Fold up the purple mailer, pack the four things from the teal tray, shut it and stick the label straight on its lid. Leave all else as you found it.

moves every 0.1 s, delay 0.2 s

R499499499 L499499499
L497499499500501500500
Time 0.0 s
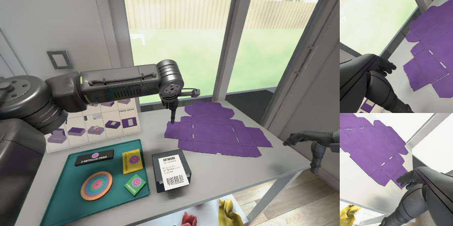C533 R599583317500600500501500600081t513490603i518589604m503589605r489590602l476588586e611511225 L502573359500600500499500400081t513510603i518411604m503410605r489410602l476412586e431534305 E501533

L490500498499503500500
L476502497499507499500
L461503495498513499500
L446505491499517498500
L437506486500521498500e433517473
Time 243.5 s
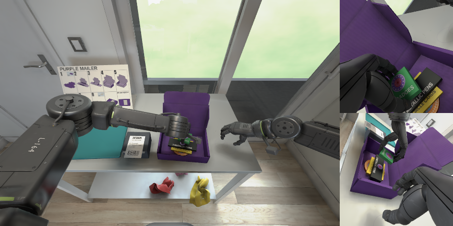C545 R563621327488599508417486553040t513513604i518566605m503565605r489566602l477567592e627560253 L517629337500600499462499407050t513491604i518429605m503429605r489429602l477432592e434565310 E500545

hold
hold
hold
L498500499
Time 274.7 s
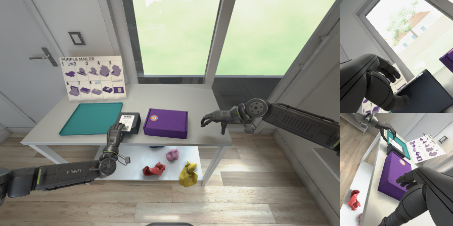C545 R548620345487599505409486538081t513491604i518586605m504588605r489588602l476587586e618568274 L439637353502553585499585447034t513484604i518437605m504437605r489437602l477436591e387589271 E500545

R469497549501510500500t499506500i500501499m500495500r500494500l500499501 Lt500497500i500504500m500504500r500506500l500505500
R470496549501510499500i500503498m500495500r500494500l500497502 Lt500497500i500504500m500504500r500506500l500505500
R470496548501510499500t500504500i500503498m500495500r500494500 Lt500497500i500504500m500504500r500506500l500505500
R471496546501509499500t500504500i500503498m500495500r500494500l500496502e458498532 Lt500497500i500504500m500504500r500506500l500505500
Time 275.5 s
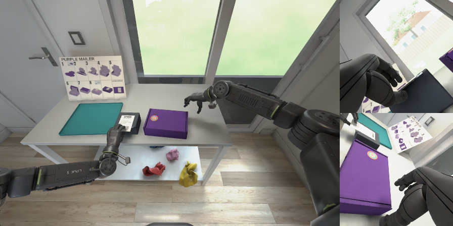C545 R529619376489599507418487556063t512503605i518582606m504576605r489573602l476578591e594569299 L439637353502553585499585447015t513475604i518447605m503448605r489452603l477449591e388589270 E500545

R500499499t500504500m500495500r500495500l500494500 L501495498t499496500i500505500m500505500l500505500
Rt500504500m500495500r500495500 L500492498t499496500i500505500m500505500l500504500
Rt500504500m500495500r500495500l500496500 L500486498t500496500i500505500m500505500
Rt500504500m500495500r500495500l500495500 L500480497t500495500i500505500m500504500
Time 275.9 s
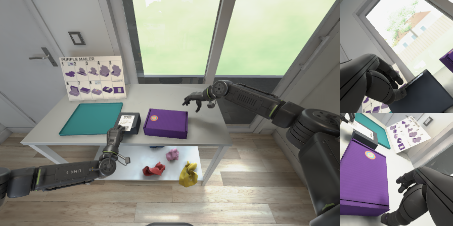C545 R529619377488599508418486556058t512508605i518587605m504569605r489567602l477571592e593569300 L439636353502553585499585447005t513471604i518453605m503454605r489458603l477454592e387588270 E500545

Rt500504500m500495500r500495500l500494500 L501470497t500495500
Rt500504500m500495500r500495500l500495500 L500460496m500501500
Rt500504500m500495500r500495500l500495500 L501454495t500495498i500503498m500502499r500504499l500504500
Rt500504500m500495500r500495500l500495500 L503453496t501491496i499506497m501503498
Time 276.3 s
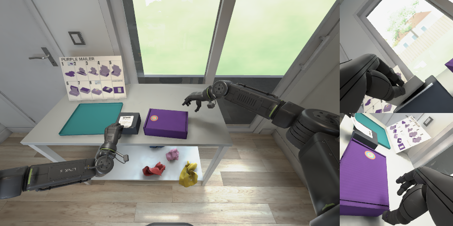C545 R529619377488599508418486556050t512512605i518587605m504563605r489560602l477565592e593569300 L439629352502553585499585447000t512468605i518456606m503457606r489458603l477456592e385585269 E500545

Rt500504500m500495500r500495500l500495500 L513455500501501500500e495484502
Rt500504500m500495500r500495500l500495500 L525460504t501491497m500504498
Rt500504500m500495500r500495500l500495500 L541474510502502500500
Rt500504500m500495500r500495500l500495500 L553489515503502500500
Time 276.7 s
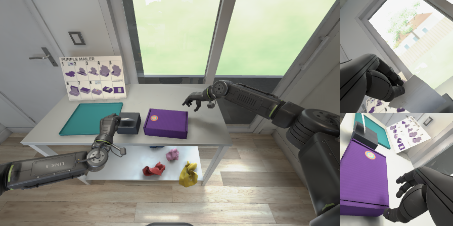C545 R529619377488599508418486556043t512517605i518587605m504557605r489554602l477559592e593569300 L442613352502553585499585447000t513467604i517457605m504457605r489462602l477460592e381579266 E500545

Rt500504500m500495500r500496500l500495500 L560500518503503500500e537530537
Rt500504500m500495500r500497500l500495500 L562503518e543538531
Rt500505500m500495500l500496500 L562504517502503500500m501503499e546541525
R499500499 L562505517e550538523
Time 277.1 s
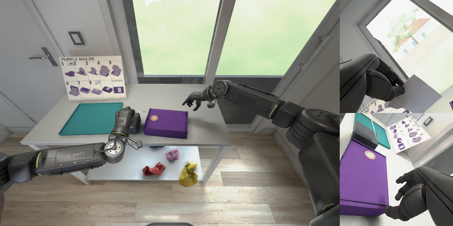C545 R529619377488599508418486556035t513521605i518587605m504551605r489549602l476553592e593569300 L460609357504551586497586449000t512467604i517457605m503458605r489462602l477460592e389583277 E500545

R491505503499497499500t500504500 L562505517502503499500e552530524
R482511508498495497500t500505500 L562505518502503499500e554522525
R475515512498493496500t500505500 L562505518503503500500e555515524
R474516512498492496500t500505500 L558505517e554511521
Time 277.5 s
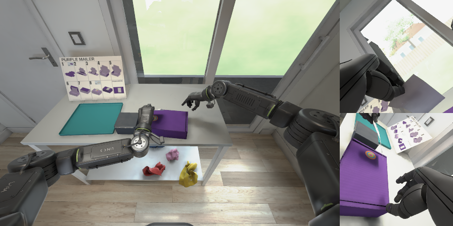C545 R527620378489599507417487554028t513526605i518587605m504547605r489548602l476549592e592569301 L482610364507549587496587451000t513467604i517457605m503458606r489462602l477460592e405596286 E500545

R481510507t500504499i500497501m500499500r500513500l500513500 L540503511502502500500e538506514
R490505502t500502500i500498501m499500500r500503500l500504500 L520501504
Ri500496500r500498500l501497500
Ri500498500m500501500r500495500l501494500 L500499498
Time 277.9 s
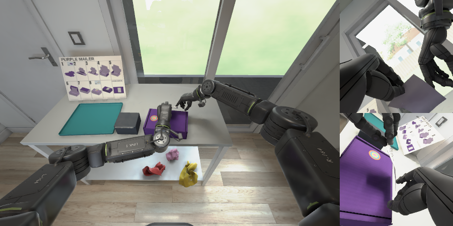C545 R519625381492600504413491548022t513532604i518586605m504547605r489553602l476555592e579572305 L500612369509547588495588453000t513467604i517457605m503458606r489462602l477460592e423601292 E500545

Ri500499499r500495500l501495500
Ri500502499r500498500l500498500
R500499499
Rt500502499i500507498m500499499r500509500l499509500
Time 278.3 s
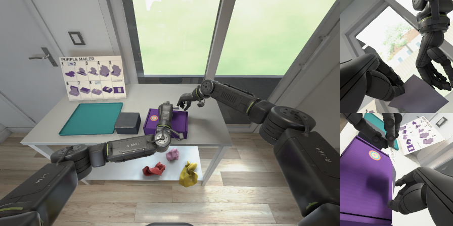C545 R519625382492600504413491548019t513532605i517579607m503547605r489549602l477550592e578572306 L500612370509547588495589454000t513467604i517457605m503458606r489462602l477460592e425601293 E500545

R501499498t500506498i500505499m500498499r500514500l500514500 L499500499
Rt500499500i500503499m499500500r500498500l500498500
Rm500501501r500495500l501493499
Ri500499499r500494500l501494499
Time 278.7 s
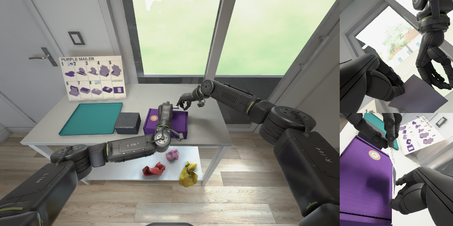C545 R519625382492600504413491548017t513535604i517583606m504546605r489557602l476559592e579572306 L500612370509547588495589454000t513467604i517457605m503458606r489462602l477460592e424601293 E500545

Ri500498499r500496500l500497499
Ri500497499r500497500
Ri500496500l500498500
Ri500495500
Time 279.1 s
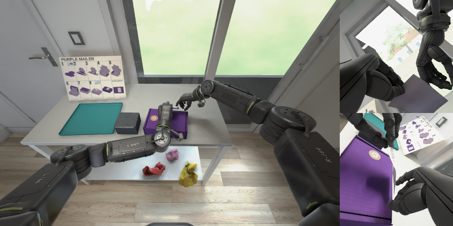C545 R519625382492600504413491548020t513531605i517581605m504547606r489549603l477551591e579572306 L500612370509547588495588454000t513467604i517457605m503458606r489462602l477460592e424601293 E500545

Ri500494500
Ri500495500
Ri500495500
Ri500495500
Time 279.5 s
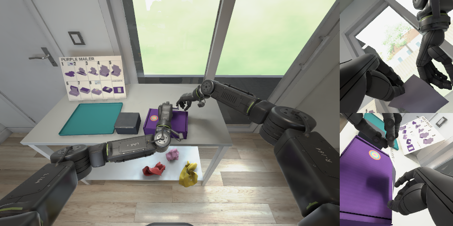C545 R519625382492600504413491548017t513531605i517575605m504547606r489548602l477549591e579572306 L500612370509547588495588454000t513467604i517457605m503458606r489462602l477460592e424601293 E500545

Ri500495500 Lt500492497i500505499m500504498
Ri500495500
Ri500495500
Ri500495500
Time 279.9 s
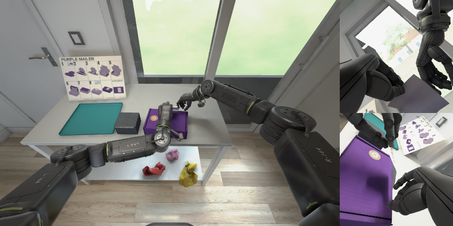C545 R519625382492600504413491548014t513531605i517569605m504547606r489548602l477549591e579572306 L500612370509547588495588454000t512467604i517457606m503458605r489462602l477460592e424601293 E500545

Ri500495500
Ri500495500
Ri500495500
Ri500495500
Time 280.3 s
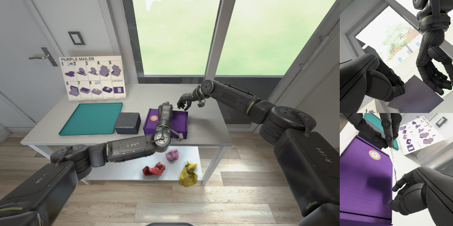C545 R519625382492600504413491548011t513531605i517563605m504547606r489548602l477549591e579572306 L500612370509547588495588454000t512467604i517458606m503458605r489462602l477460592e424601293 E500545

Ri500495500
Ri500495500
Ri500495500
Ri500495500 L499506500
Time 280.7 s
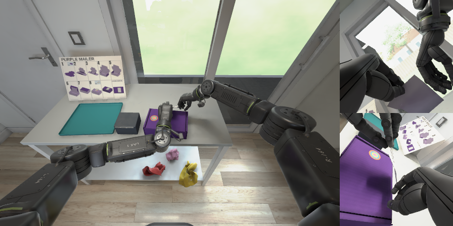C545 R519625382492600504413491548008t513531605i517556605m504547606r489548602l477549591e579572306 L500612370509547588495588454000t512467604i517458606m503458605r489462602l477460592e424601293 E500545

Ri500495500 L498515501
Ri500495500 L498521499
Ri500499500 L498521496501500500500
Ri500497500 L498519491502500500500
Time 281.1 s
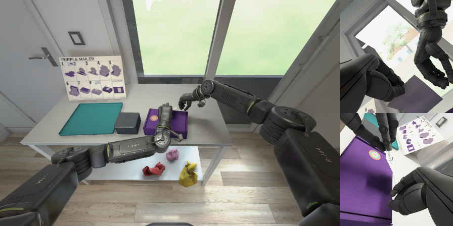C545 R519625382492600504413491548005t513531605i517550605m504547606r489548602l477549591e579572306 L500615370509547588495589454000t512467604i517458606m503458605r489462602l477460592e425602293 E500545

L498517489503500499500
L499516487504500499500e503514488
L499516487505500499500e504515487
L499516487505500500500e504516485
